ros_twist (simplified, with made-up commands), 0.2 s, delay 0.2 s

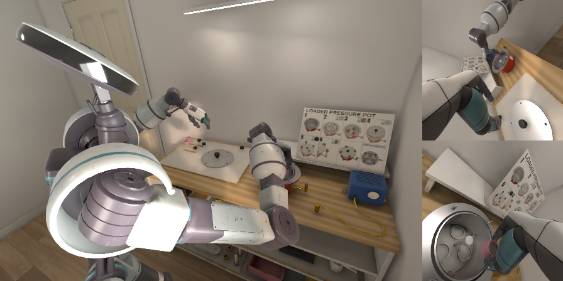R 785 19 980, 0 -36 -93, 100 3 -1, 25, tips 22 27 153, 22 88 154, 9 55 81. L 550 449 1140, 38 28 -88, -58 82 1, 27, tips 21 -25 153, 22 -91 155, 9 -54 93. Base. Camera 76 -598 1640, 39 79 -46, 87 -49 -10

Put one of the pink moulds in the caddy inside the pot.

right_twist: {linear: {x: 0.012, y: 0.008, z: -0.081}, angular: {x: 0.00, y: 0.00, z: 0.00}}
right_gripper: {position: 0.009}
right_thumb: {thumb_x: 0.000, thumb_y: 0.000, thumb_z: 0.000}
right_index: {index_x: 0.000, index_y: 0.000, index_z: 0.000}
right_middle: {middle_x: 0.000, middle_y: 0.000, middle_z: 0.000}
left_twist: {linear: {x: 0.000, y: 0.000, z: 0.000}, angular: {x: 0.00, y: 0.00, z: 0.00}}
left_gripper: {position: 0.026}
left_thumb: {thumb_x: 0.000, thumb_y: 0.000, thumb_z: 0.000}
left_index: {index_x: 0.000, index_y: 0.000, index_z: 0.000}
left_middle: {middle_x: 0.000, middle_y: 0.000, middle_z: 0.000}
cmd_vel: {linear: {x: 0.000, y: 0.000}, angular: {z: 0.00}}
